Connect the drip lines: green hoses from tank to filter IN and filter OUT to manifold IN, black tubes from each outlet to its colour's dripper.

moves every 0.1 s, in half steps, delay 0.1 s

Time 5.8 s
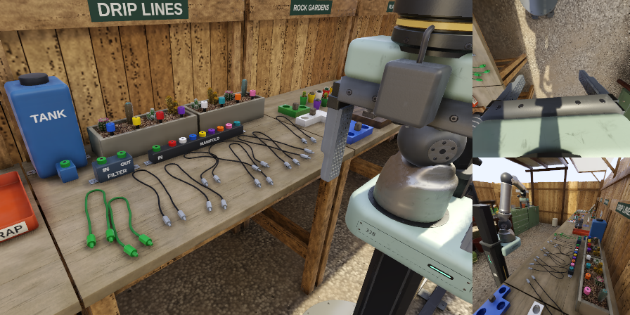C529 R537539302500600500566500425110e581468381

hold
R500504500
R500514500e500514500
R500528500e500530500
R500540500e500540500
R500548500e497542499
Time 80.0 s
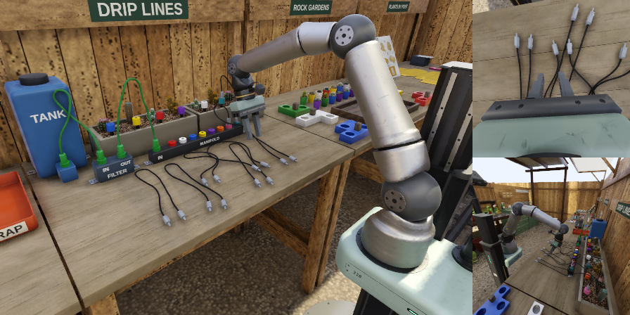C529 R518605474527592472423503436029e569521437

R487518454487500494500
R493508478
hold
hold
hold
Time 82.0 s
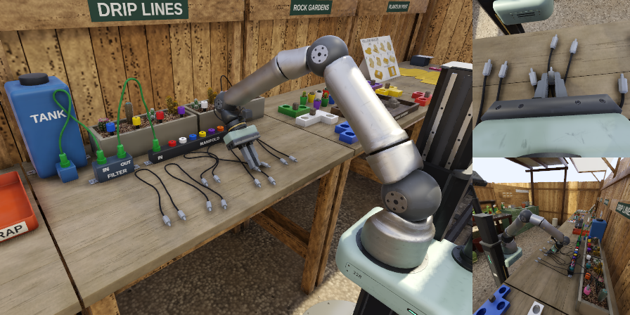C529 R520621456544573447423500436012e560532445

hold
hold
hold
R500498500
R496480505501500502500
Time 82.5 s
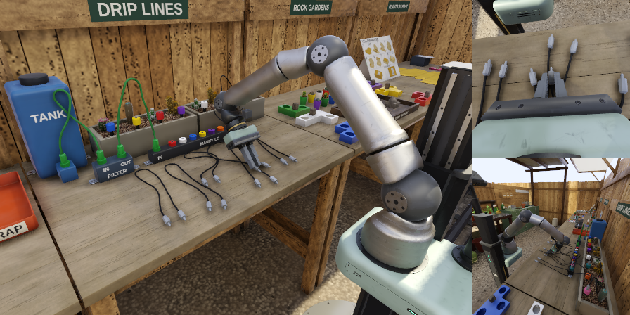C529 R520620456544573448423500436012e560532445

R491460513505500504500
R481458526513498513500
R470464538522498519500
R463470547533498529500
R461476551540498536500e535458469
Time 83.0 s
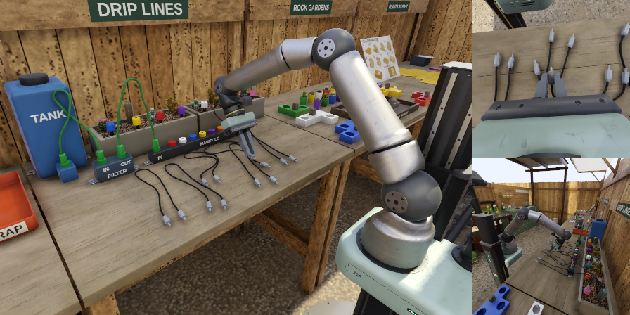C529 R515611463536583458424499435012e562528441

R462480552544498539500e540456465
R460482556544498539500
R458480553545498540500
R461482554543498541500
R461482554542498540500
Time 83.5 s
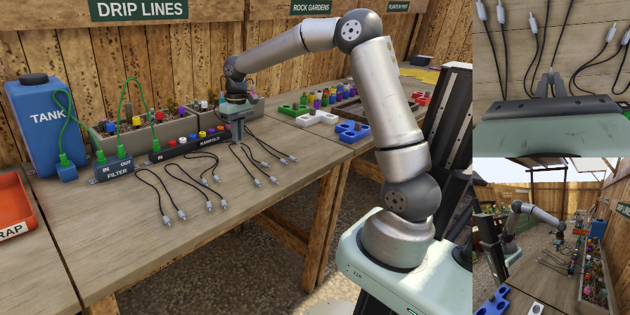C529 R504606478501600497426499433012e571516431

R461482554544498539500
R460482552545498540500
R461484554545498540500
R459488555542498537500
R456492554539498535500
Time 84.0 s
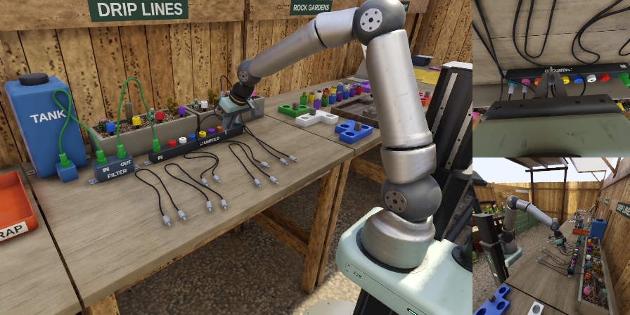C529 R493601493465587536428499431012e577510422

R454500551530498528500
R456508547520500520500
R464512540511500510500
R473512529
R486508516
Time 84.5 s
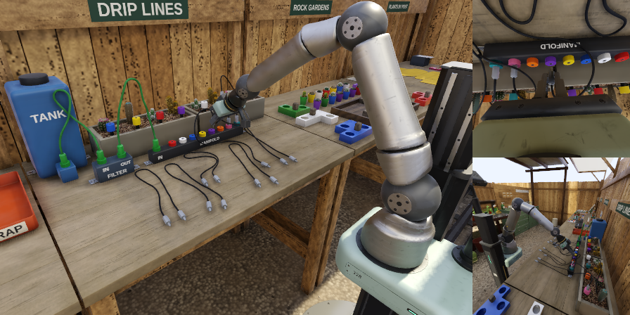C529 R482602505450570551429500430012e569513423

hold
hold
R500506500504500500500
R498512501509500499500
R497514499
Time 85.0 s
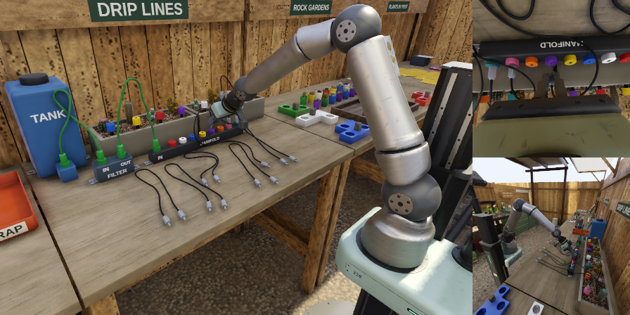C529 R481603506450569553429502430012e567514424

R500514500
R503524501
R502540499498500497500
R502552499493502493500
R503564498488502489500
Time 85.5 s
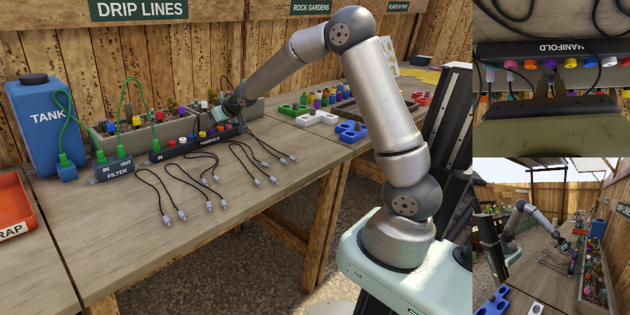C529 R480605506448565555429503430012e562515421

R506562498
R504552500
hold
hold
R504548500491500489500
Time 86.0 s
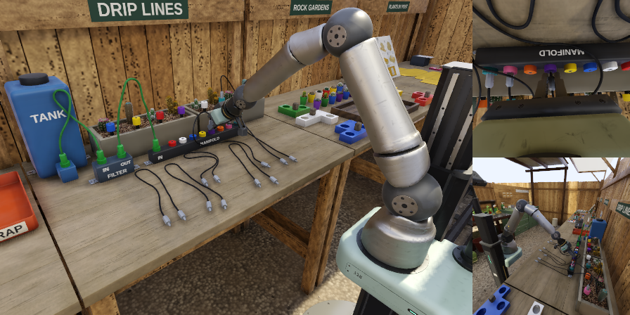C529 R480607506449567554429502430012e561516422

R504550500
R504550500491502489500
hold
hold
hold
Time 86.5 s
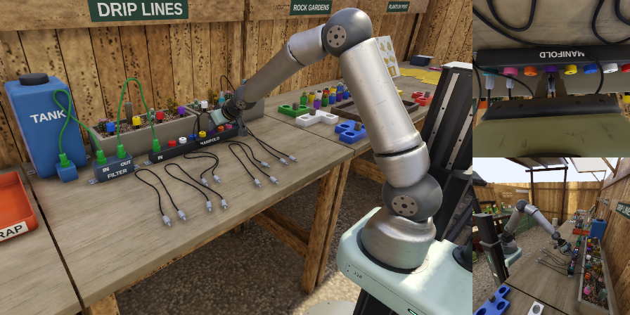C529 R480608506450567554429503430012e561516422

R501520502496502493500
R501500502501502497500
R499494503
hold
R501498502
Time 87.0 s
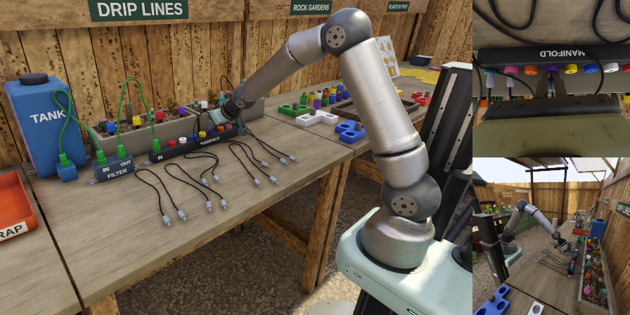C529 R480608506451568554428504431012e561516421

hold
R500500500500498500514
hold
hold
hold
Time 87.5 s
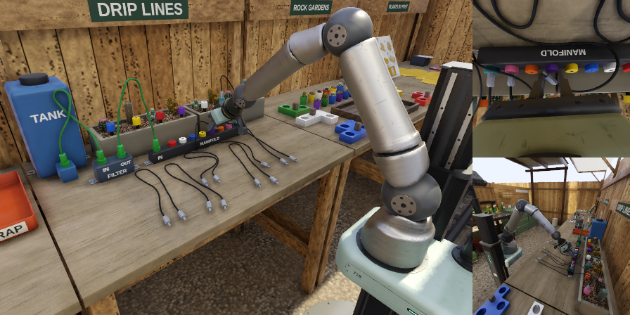C529 R481607506450568554429504430026e562516421

hold
hold
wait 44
R502498499500500500503
R511486488
R523470476
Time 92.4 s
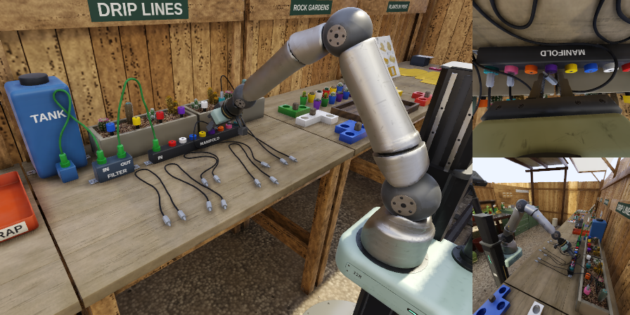C529 R481607506450568554429504430029e562516421

R532464465496502493497
R536470460488502484500e554474492
R542484459479504471500e549484507
R547500458473504461500
R545510455467500455500
